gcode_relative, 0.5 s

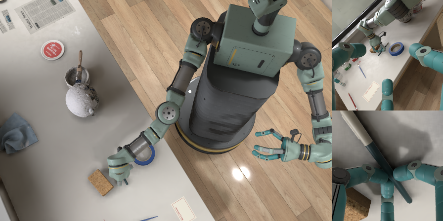R 643 -428 1, 6 -5 -100, 26 97 -3, 6, tips 0 -8 134, 15 8 133, -7 4 134. L 448 89 330, 3 -98 -19, -100 -3 0, 66, tips 0 41 147, 35 -20 146, -35 -20 146. Camera 829 -220 1493, -35 -5 -94, -24 97 4

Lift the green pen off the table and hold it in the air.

T1 G91 G1 X0.0 Y0.1 Z0.0 A0.0 B0.0 C0.0 S0.0
T1 M100 (thumb) 0.0 4.2 -4.9
T1 M100 (index) -9.1 -4.7 -6.2
T1 M100 (middle) 7.2 -5.0 -7.5
T2 G91 G1 X0.0 Y0.1 Z0.0 A0.0 B0.0 C0.0 S65.7
